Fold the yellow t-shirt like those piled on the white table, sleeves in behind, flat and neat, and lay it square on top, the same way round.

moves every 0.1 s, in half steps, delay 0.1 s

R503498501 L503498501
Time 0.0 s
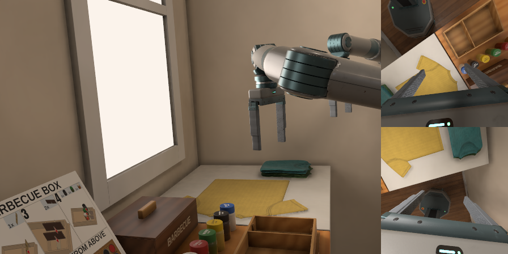C507 R642546618500600500569500572128e714491662 L557555540500600500431500428128e563500456

B503503501
B512509505
B525518510
B536527514
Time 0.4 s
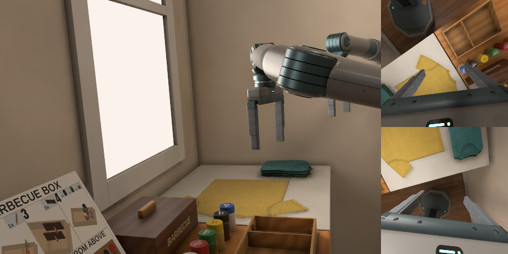C507 R637545618499600500568500573128e706491663 L552554538500600500432500427128e558500455

R490504499 B544534517
L495502496 B548538519
B548538519
B544535518
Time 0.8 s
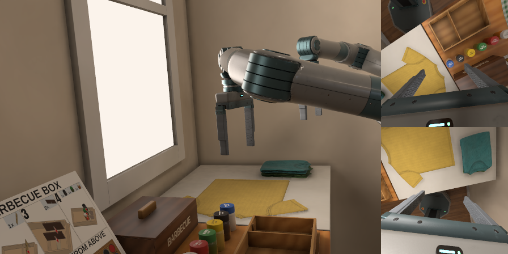C507 R605546616501600500564500576128e675491664 L525555532501600500436500424128e537500449

B537529515
B527521511
B515512506
hold
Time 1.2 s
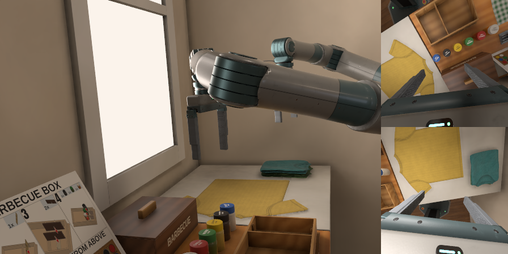C507 R586546613501600500562500579128e655490664 L509555527501600500438501421128e524500444

hold
hold
hold
hold
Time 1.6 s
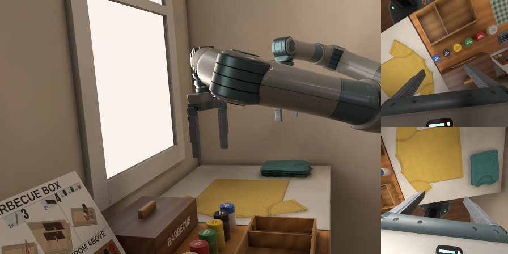C507 R588545613500600500562500579128e655491664 L511554527500600500438500421128e524500444

hold
hold
hold
R505500502500502500460 L508496503500498500460
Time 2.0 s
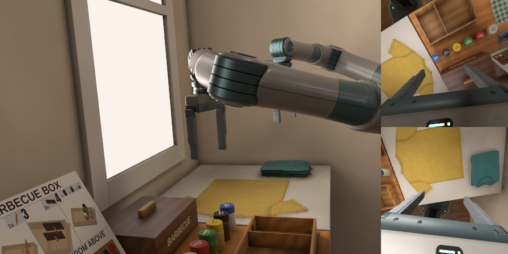C507 R587546613500600500562500579128e654491664 L510555527500600500438500421128e524500444

R503504503500502500460 L509498505500496500460
R502508504500504500460 L513500509500492500460
R502510505500506500460 L519500513500488500460
R503512507500508500460 L528498518500484500460
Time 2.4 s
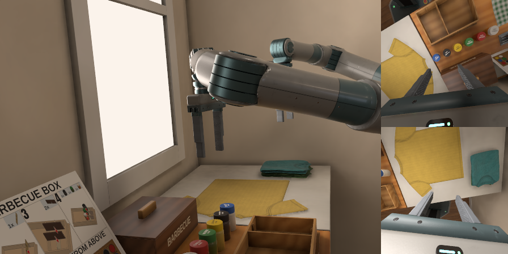C507 R587547614500600500563500577048e655491664 L511555528500600500441500419056e524500444

R505514511500510500485 L534498522500480500476
R506518513500512500500 L540500526500476500500
R504524514500514500500 L546502529500472500500
R505528515500516500500 L553502535500468500500
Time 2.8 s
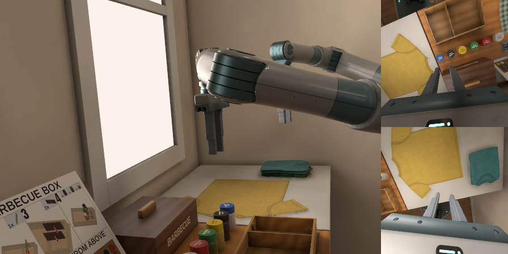C507 R588550616501600500568499573033e655493665 L517555531500600500451500413032e523498447

R504532518501518502500 L558504540500464500500e495480537
R506534522501522502500 L564506543500458500500e496476544
R506538523501524502500 L567510546500454500500
R506542523500526500500 L570514547500450500500
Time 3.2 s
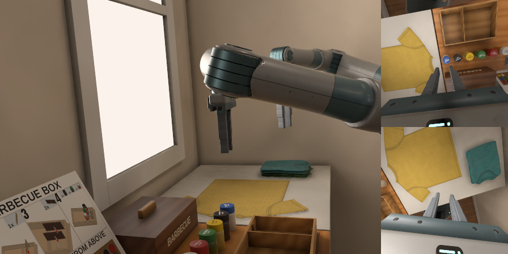C507 R588555619500600500576500565033e657495667 L526556538500600500471500404032e523495453

R505544524500526500500 L572518546500448500500
R505544526500526500500 L572520546500448500500
R505542526500526500500 L569522545502448499500e498480558
R505544526500526500500 L568524544502448499500
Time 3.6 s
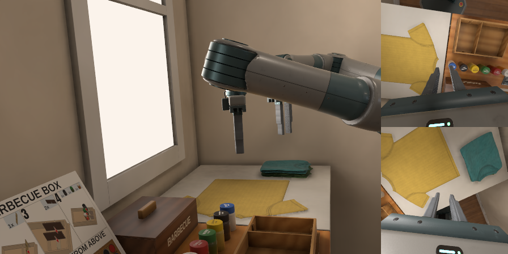C507 R588562623501600500584499554033e659499669 L536560545500600499499499400032e522492462

R505544524501526502500 L566524544502448499500
R505544524501526502500 L565528541502448499500
R505544524501526502500 L562528540502448499500
R507544525500526500500 L563530537500448500500
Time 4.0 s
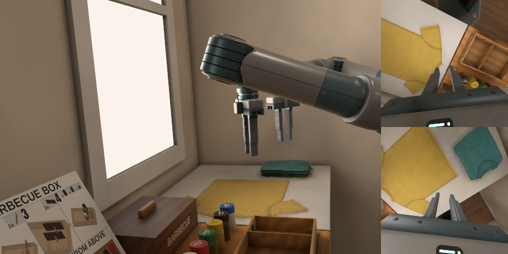C507 R589570627500600500592500540033e661503671 L548565553500600500531500405032e522489471

R506544523500526500500 L561532536500448500500e504484566
R505542524500526500500 L560534534500448500500
R505544524500526500500e513520509 L557534533502448499500
R505544524500526500500 L554536532502448499500
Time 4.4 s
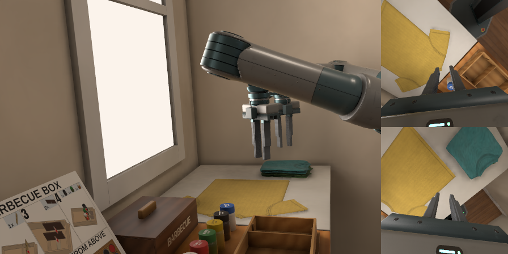C507 R589577631501600500596500528033e663507673 L556570558499600500553500415032e523486482

R505544524501526502500 L554538530502448499500
R505544524501526502500 L553538529500448500500
R505544524501526502500 L550538528500448500500
R505544524500528500500 L547538527500448500500e511496563
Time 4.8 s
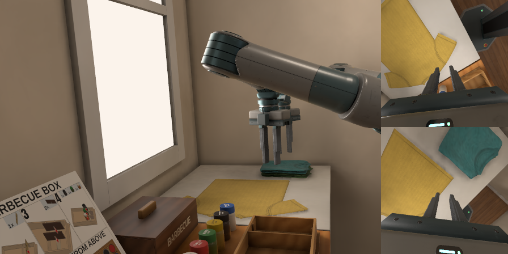C507 R590584635500600500599500514033e665511674 L564576563500600500575500434032e524486492

R505542524500528500500 L546540523502448499500
R505542524500526500500 L545540521502448499500
R505544524500526500500 L544542519502450499500
R505544524501526502500 L541548518500452500500
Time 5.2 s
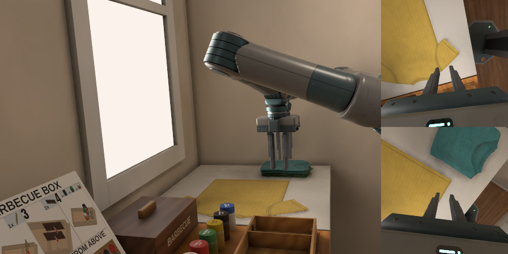C507 R591591639500600500600500499033e667515675 L570582567500600500591500458032e526485501

R503544525501526502500 L541552518500452500500
R505544524501526502500 L539558517500454500500
R504542523500526500500 L535560515502454499500e509526558
R503538521500524500500 L533562514503458501500e508526556
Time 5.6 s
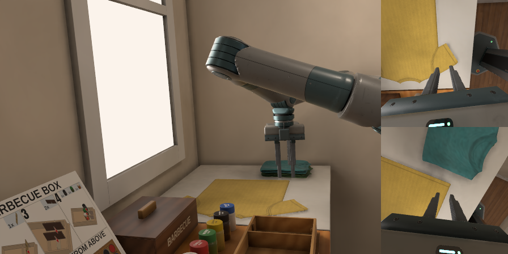C507 R591599644500600500599500483033e669519676 L577593570500600499599500485032e528488511

R502536519500522500500 L529560511503460501500e508528551
R501532517500520500500 L526556508502464499500e508532547
R503528516500518500500 L522550505500468500500e505530540
R504524514502516499500 L518542505500474500500
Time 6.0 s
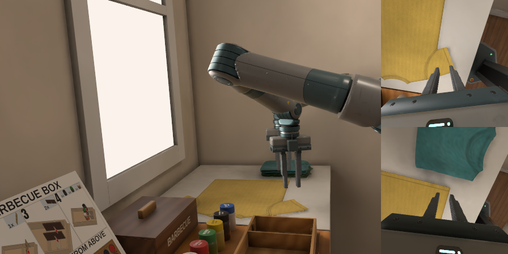C507 R591604646500600499596500473033e670522676 L581601572500600500600500503032e529492519

R503520512503512501500 L515538504500478500500
R502516508501510502500 L512530501500482500500
R501512506501508502500 L509524500502484499500
R502508504500506500500 L507518501502488499500
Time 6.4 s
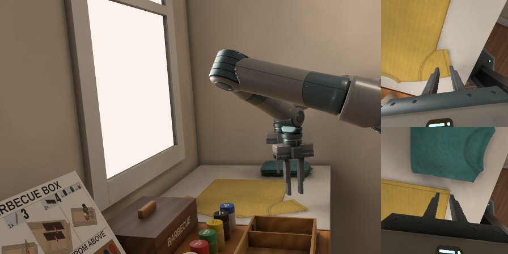C507 R591607648500600500594500467033e670524677 L583606573500600499599500514032e529496523

R503506501500504500500 L504512500
L502508499501496502500
R502500499500502500500
L501500497
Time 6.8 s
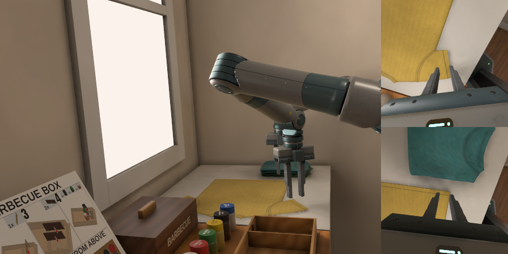C507 R592608649500600500594500466033e671524677 L583608573500600500598500518032e529497524

hold
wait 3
R500498496 L501498497
R499496494
L502496495
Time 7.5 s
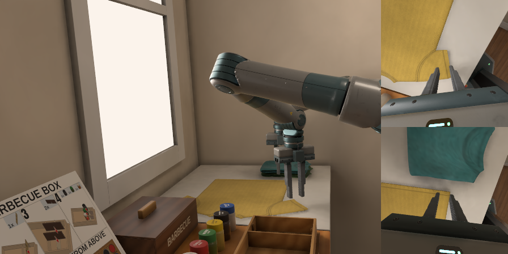C507 R592608649500600500594500465033e670524677 L583608573499600500598501518032e530497524

R500496496
hold
hold
hold
R499506498e493500499 L497506499
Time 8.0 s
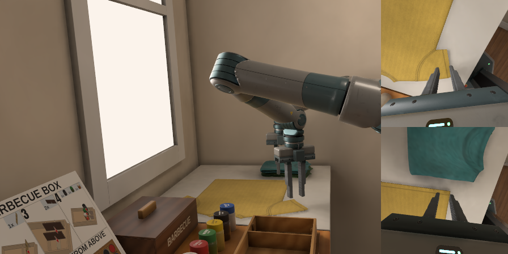C507 R592608649500600500594500465033e670524677 L583608573499600500598501518032e530497524

R497514499e488502497 L497514497
R497524497 L494526496501498497500
R495528498 L491532495
R495526498 L491530495
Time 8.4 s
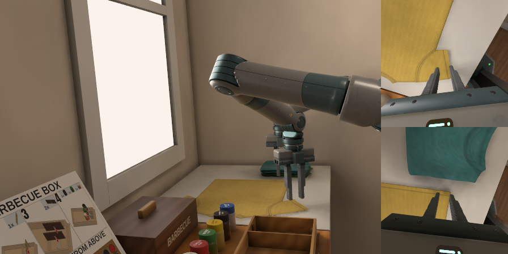C507 R591611649500600500594500465033e669525676 L582611572500600500598500519032e528500524

R495522498502500499500 L492524497
R497516499 L497516497
R499508498
hold
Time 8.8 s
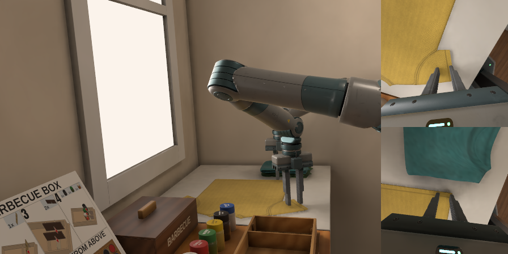C507 R590614649500600500594500465033e668526676 L581615572501600500598499519032e528503524

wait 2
L501500497
R501502497 L501502497
R501504497 L501504497
R501506497 L501504497
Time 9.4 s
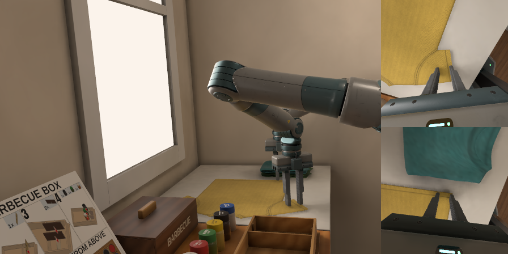C507 R590615649500600500594500465033e668527676 L581615572500600500598499519032e528503524

R499506498 L502506499
R499506498 L502506499
R499506498 L502506499
R502506499 L499506498
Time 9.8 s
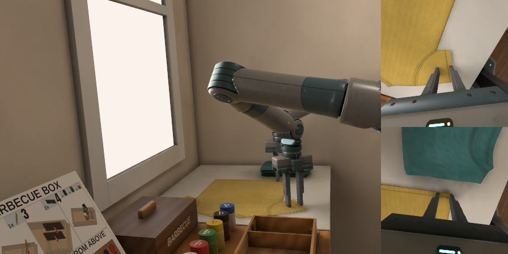C507 R590616649500600500594500465033e668527676 L582616572500600500598500519032e528504524

R502506499 L499506498
L499506498
hold
R501504497
hold
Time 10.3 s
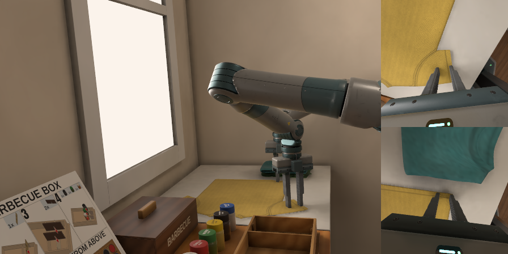C507 R590616649500600501594500465033e668528676 L581616572500600500598499519032e527504524

hold
R502504499500500500497 L501504497500500500497
hold
R502502499500500500497 L501504497500500500497
hold
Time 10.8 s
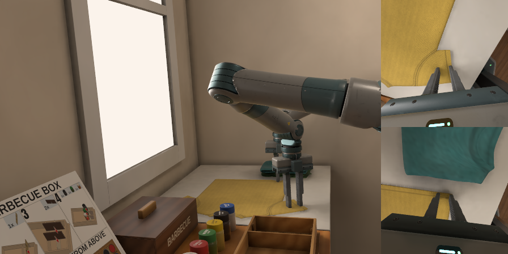C507 R590616649500600501594501465027e668528676 L581616572501600500598499519027e527504524

R503504497499500498497 L501504497500500500497
hold
R503504497499500498497 L501504497500500500497
hold
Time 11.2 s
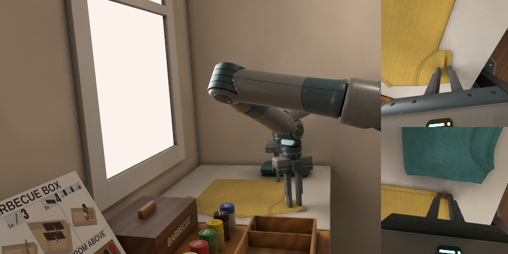C507 R590616649500600501594500465021e668528676 L581616572500600500598499519021e527504524

R503504497500500500497 L499504498500500500497
hold
R502504499500500500497 L499504498500500500497
hold
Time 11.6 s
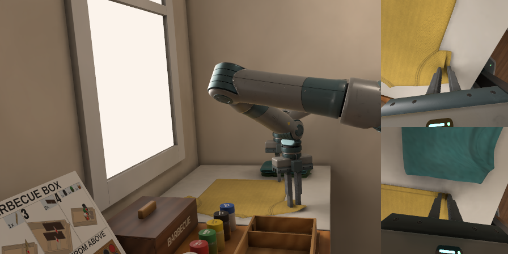C507 R590616649500600501594501465016e668528676 L581616572501600500598499519016e527504524

R502504499499500498497 L501504497500500500497
hold
R503504497499500498497 L501504497500500500497
hold
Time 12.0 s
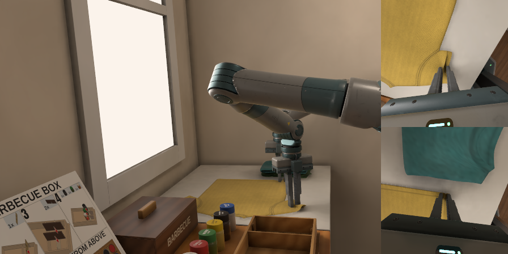C507 R590616649500600501594500465010e668528676 L581616572501600501598499519011e527504524

R503504497500500500497 L501504497498500501497
hold
L501504497500500500497
hold
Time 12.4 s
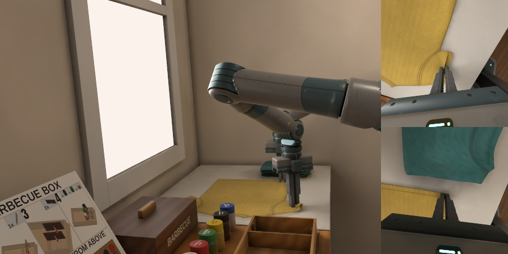C507 R590616649500600501594501465006e668528676 L582616572500600500598500518004e528504524

hold
R501504497499500498497
hold
L501506497498500501508
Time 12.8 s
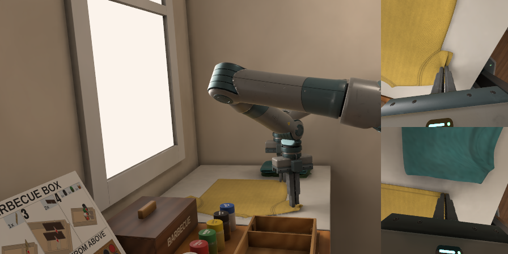C507 R590616649500600501594500465004e668528676 L582616572501600501598499518004e527504524

hold
R504504498 L501504497500500500508
R504504498500500500508
hold
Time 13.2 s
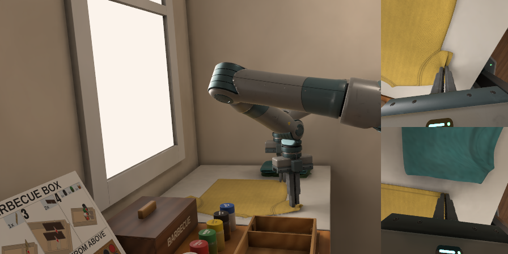C507 R590616649500600501594500465005e668528676 L582616572500600500598500518005e527504524

R501504497500500500508
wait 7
R504504498497500499505 L500502496498500501505
R504502498497500497500 L499498498497500499500
R501500497496500495500 L499490498497500497500
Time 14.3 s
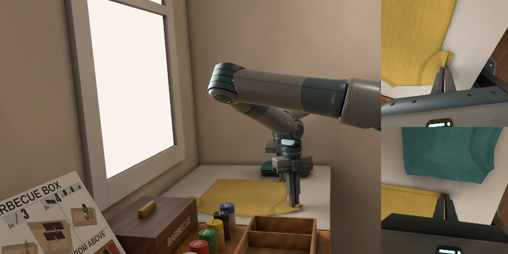C507 R590616649500600500594500465005e668528676 L581616572500600500598500518005e527504524

R501496497 L499482498496500495500
R501492497497500493500 L497470499497502493500
R499486498497500493500 L494462501498504492500
R497482499496500491500 L488452503498508490500
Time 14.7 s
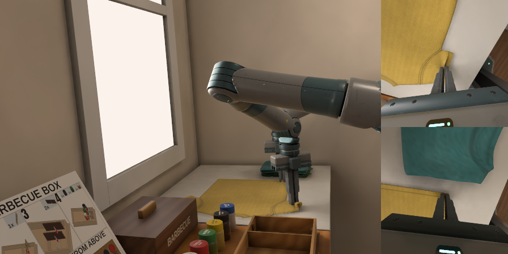C507 R590616649503600498594496465005e666528676 L581613573504600498598497518004e527503522

R494478501498500490500 L482448504497512488500
R492478502497500488500 L477446506496516486500
R490476502497500488500 L473448508496518486500
R488478503497500488500 L467450511498522486500
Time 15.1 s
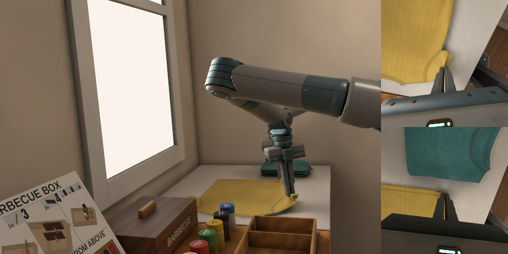C507 R589613649509600496593490465005e663526675 L578605574510599496599490510004e525500516

R486478504497500488500 L464452512498524486500
R486480502497500488500 L458456515500528485500
R484482503497500488500 L454460515500530485500
R483484506497500488500 L450466516501532484500
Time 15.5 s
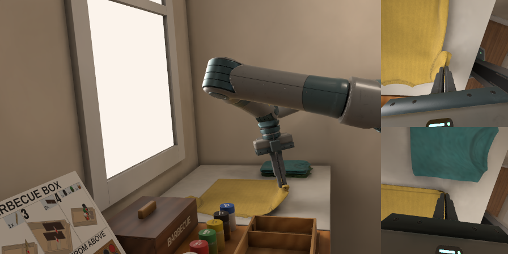C507 R587610650515599494593484466005e658525673 L571598576517598493598482496004e523501510

R481484507495500489500 L448470517501534484500
R481486507495500489500 L447474518503534483500
R480488505495500489500 L445478519504536485500
R481490507497500488500 L443484520506536484500
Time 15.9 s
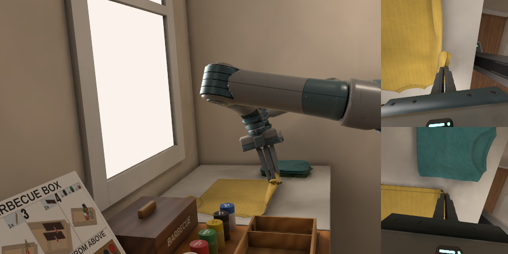C507 R583608651521597491591477466005e652525670 L563593579525596490594474478004e521505508

R480492505497500488500 L443490520506536484500
R483494506498500490500 L447494518506534484500
R485496505498500490500 L453500517507532486500
R486496504 L460502514506526489500
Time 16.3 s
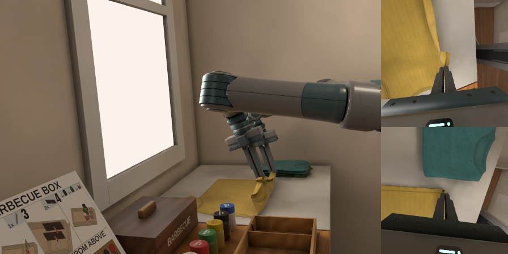C507 R580607652528596489590470467004e646525667 L553592583532594488584466458004e520510508

R490496502499500494500 L470504512505520491500
R494498501498500496500 L479502507504514494500
R496498500498500496500 L486502504502510495500
hold
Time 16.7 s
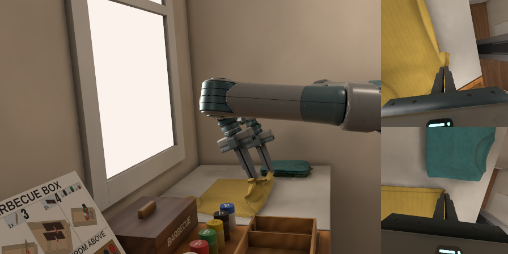C507 R578607653530595488589468467004e642526666 L549593584535593487579463451004e520514509

R500498500
L500498500
hold
hold
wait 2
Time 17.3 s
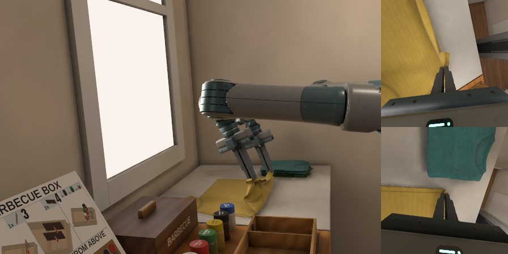C507 R578607653530595488589468467004e642526665 L549593584535593486579463451004e520514510

R502498499
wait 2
R500496500 L498496501502504499500
R498492501 L493496503505508498500e502500505
R495494502498500496500 L482500508506514493500e503512512
R492496502499500494500 L472508511507520490500
R488502503498500490500 L464516512507524486500
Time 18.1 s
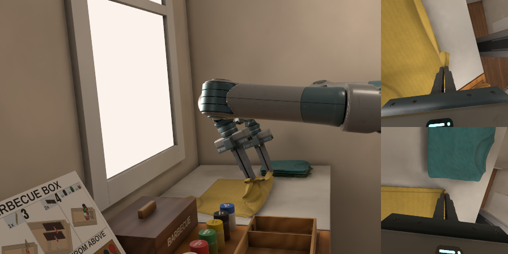C507 R578606654531594488588466467004e640526664 L547593585537592487575462445004e520515511

R486506504498500490500 L458524515507526486500
R486508504497500488500 L458532515506524484500
R486508504497500488500 L462536513506524484500
R488510503497498488500 L467540511506522484500
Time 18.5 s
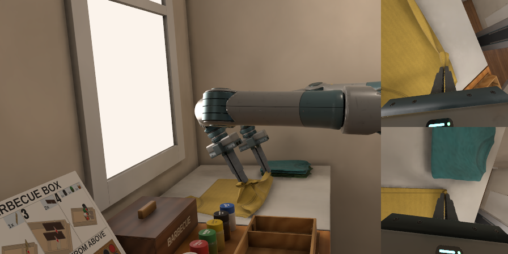C507 R575607654537592486586460468004e634529660 L540598588543589484563458434004e521522515

R490512502497498488500 L469542510506518484500
R492514502498500490500 L476546509504514485500
R496516500498500490500 L481550507502512486500
R497514499496500491500 L487548506501510488500
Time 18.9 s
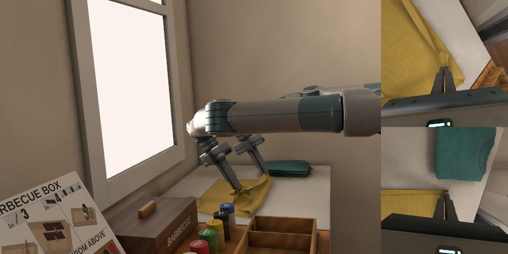C507 R573610655543589484583455469004e628532656 L535605590549585482553455428004e523530520

R500514500496500491500 L493544503499506489500
R502510499 L496532500
R502506499500500496500 L499522498498502495500
R502502499 L501512497
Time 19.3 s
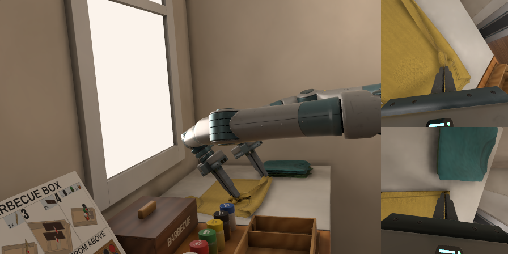C507 R573612655546587483581451470004e625534652 L534611590553582481548452427004e525536524

hold
hold
hold
R501496497499500498522 L502496499500500500522
R501494497 L502494499
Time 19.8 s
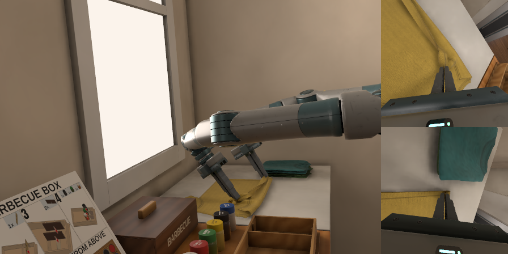C507 R573612655547587483581450469004e624535652 L534612590554582480548451427004e525537525

R503492497 L502492499
R502490499501500502500 L500490500501500502500
R491486504501500506500 L490486502503500507500
R480480509502500510500 L479480507506498513500
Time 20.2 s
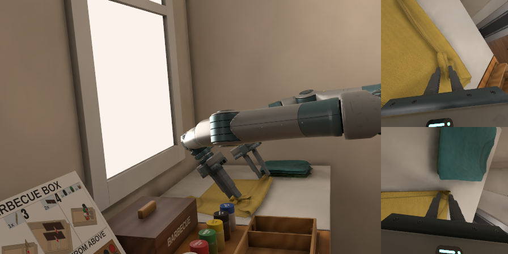C507 R573611655547587483581450470026e624534652 L534611590553582480548451427026e525536525

R470472512504500514500 L469472510507498516500
R466464511506500517500e494470496 L466466511507498521500
R464460512508500523500 L463458510509500524500
R464456512510500526500 L464454512512500530500
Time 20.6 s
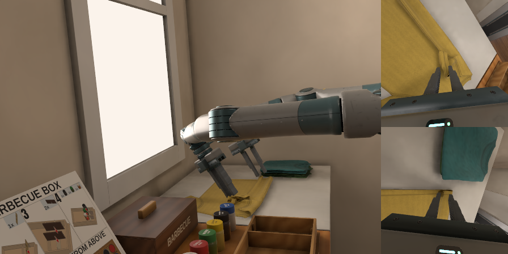C507 R567607657539591485585458469026e624530652 L528606592544588484553460426026e524530523

R462452513512500530500 L462450513513500534500
R462448513512500530500 L463448515513500534500e495436485
R462448513512500530500 L462448513512500532500e497442484
R464450512509500529500 L464450512512500530500
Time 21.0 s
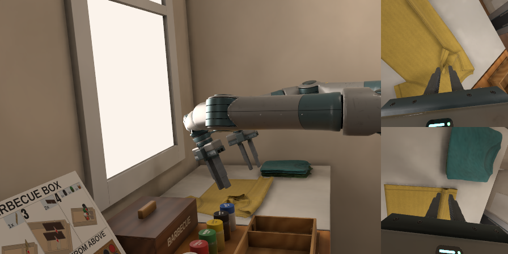C507 R562600659526596490590472467026e629523656 L523600594530595489558473423026e523520519

R472460511508500523500 L471460509509500524500
R481470507505500515500 L481470507506500517500
R488480503 L490482502
R496490500500500504500 L496490502502500505500
